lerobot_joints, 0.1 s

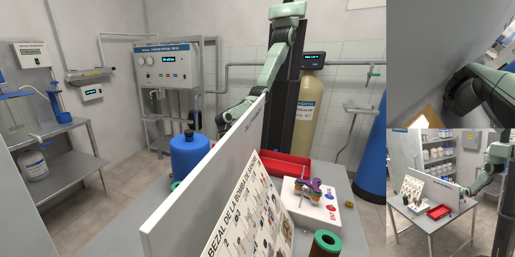R joints 18 34 53 32 -65 -46, 738 -99 20, -6 14 -99, 92 39 0, 22, tips 19 34 149, 31 75 150, 8 75 149, -13 48 74. Torso joints 704. Base. Camera 1500 119 576, -80 -46 -38, -48 87 -5
{"j1.pos": 17.8, "j2.pos": 33.5, "j3.pos": 53.3, "j4.pos": 31.5, "j5.pos": -64.9, "j6.pos": -45.8, "grip.pos": 19, "thumb_x.pos": 19.1, "thumb_y.pos": 34.3, "thumb_z.pos": 148.7, "index_x.pos": 30.9, "index_y.pos": 75.2, "index_z.pos": 150.4, "middle_x.pos": 7.9, "middle_y.pos": 74.7, "middle_z.pos": 149.2, "ring_x.pos": -13.3, "ring_y.pos": 48.4, "ring_z.pos": 74.1, "t1.pos": 704.3, "forward.pos": 0.0, "left.pos": 0.0, "turn_left.pos": 0.0}

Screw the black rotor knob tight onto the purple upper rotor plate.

{"j1.pos": 17.8, "j2.pos": 33.6, "j3.pos": 53.1, "j4.pos": 31.5, "j5.pos": -64.7, "j6.pos": -45.8, "grip.pos": 6, "thumb_x.pos": 21.7, "thumb_y.pos": 59.6, "thumb_z.pos": 140.7, "index_x.pos": 29.0, "index_y.pos": 60.7, "index_z.pos": 145.9, "middle_x.pos": 7.4, "middle_y.pos": 65.2, "middle_z.pos": 145.7, "ring_x.pos": -13.3, "ring_y.pos": 48.9, "ring_z.pos": 71.1, "t1.pos": 704.2, "forward.pos": 0.0, "left.pos": -0.1, "turn_left.pos": 0.0}
